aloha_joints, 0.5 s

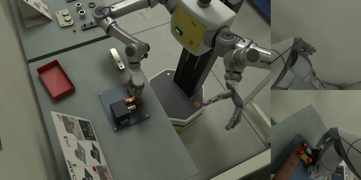R joints 71 36 -70 125 48 -66 21, 545 75 144, 32 -7 -95, 20 98 0, 40, tips 13 12 131, 17 88 129, 7 47 80, -11 43 72. L joints 91 122 -56 136 -112 91 -23, 448 479 442, 89 2 -45, 10 -98 15, 104, tips 9 10 133, 25 -112 135, 6 -113 135, -11 -113 131. Torso joints 716. Base. Camera 934 567 1282, -31 -38 -87, -80 60 3
[1.582, 2.122, -0.974, 2.377, -1.960, 1.582, -0.403, 1.00, 0.009, 0.010, 0.133, 0.025, -0.112, 0.135, 0.006, -0.113, 0.135, -0.011, -0.113, 0.131, 1.239, 0.630, -1.218, 2.182, 0.844, -1.160, 0.367, 0.38, 0.013, 0.012, 0.131, 0.017, 0.088, 0.129, 0.007, 0.047, 0.080, -0.011, 0.043, 0.072, 0.716, 0.000, 0.000, 0.000]

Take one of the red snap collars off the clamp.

[1.582, 2.122, -0.975, 2.377, -1.960, 1.582, -0.403, 1.00, 0.009, 0.010, 0.133, 0.025, -0.112, 0.135, 0.006, -0.113, 0.135, -0.011, -0.113, 0.131, 1.205, 0.592, -1.250, 2.170, 0.776, -1.167, 0.392, 0.19, 0.015, 0.026, 0.122, 0.017, 0.075, 0.124, 0.006, 0.047, 0.081, -0.010, 0.043, 0.072, 0.716, 0.000, 0.000, 0.000]
